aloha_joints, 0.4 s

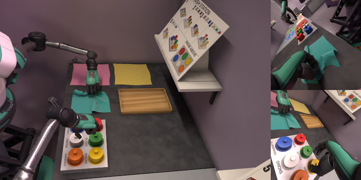R joints 85 59 -59 130 -110 77 -144, 467 -108 927, 0 0 -100, 84 54 0, 40, tips 15 20 124, 23 75 126, 6 75 125, -10 40 66, -21 39 59. L joints 72 78 -65 98 118 -74 -78, 464 317 800, 1 1 -100, 0 100 1, 0, tips 17 -47 121, 21 -59 125, 4 -52 124, -13 -53 122, -28 -55 109. Torso joints 158. Base. Camera 538 -733 1694, 15 76 -64, 99 -11 10
[1.258, 1.357, -1.140, 1.716, 2.065, -1.288, -1.353, 0.00, 0.017, -0.047, 0.121, 0.021, -0.059, 0.125, 0.004, -0.052, 0.124, -0.013, -0.053, 0.122, -0.028, -0.055, 0.109, 1.476, 1.031, -1.030, 2.272, -1.915, 1.337, -2.522, 0.42, 0.015, 0.020, 0.124, 0.023, 0.075, 0.126, 0.006, 0.075, 0.125, -0.010, 0.040, 0.066, -0.021, 0.039, 0.059, 0.158, 0.000, 0.000, 0.000]

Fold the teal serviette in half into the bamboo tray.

[1.246, 1.351, -1.144, 1.707, 2.060, -1.276, -1.365, 0.00, 0.017, -0.055, 0.117, 0.020, -0.051, 0.122, 0.005, -0.050, 0.122, -0.013, -0.053, 0.122, -0.028, -0.056, 0.109, 1.477, 1.029, -1.031, 2.270, -1.915, 1.338, -2.522, 0.42, 0.015, 0.020, 0.124, 0.023, 0.075, 0.126, 0.006, 0.075, 0.125, -0.010, 0.040, 0.067, -0.021, 0.039, 0.059, 0.158, 0.000, 0.000, 0.000]
